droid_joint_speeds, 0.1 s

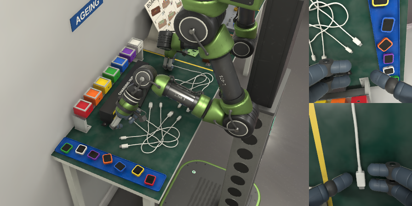R joints -6 -13 96 -44 -86 -84, 376 -277 0, 1 -7 -100, -7 99 -7, 20, tips 0 -19 129, 12 18 130, -12 18 130. L joints 3 -32 139 -34 -82 -109, 314 286 173, 19 -6 -98, 29 96 0, 25, tips 0 22 130, 12 -21 131, -12 -21 131. Torso joints 777. Base. Camera -217 1102 1292, 31 -62 -72, -90 -44 0

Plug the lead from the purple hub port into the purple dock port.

[0.00, -0.01, 0.01, 0.00, 0.00, 0.00, 0.91, 0.000, 0.000, 0.000, 0.000, 0.000, 0.000, 0.000, 0.000, 0.000, 0.00, -0.01, 0.01, 0.00, 0.00, 0.00, 0.80, 0.000, 0.000, 0.000, 0.000, 0.000, 0.000, 0.000, 0.000, 0.000, -0.001, 0.000, 0.000, 0.00]
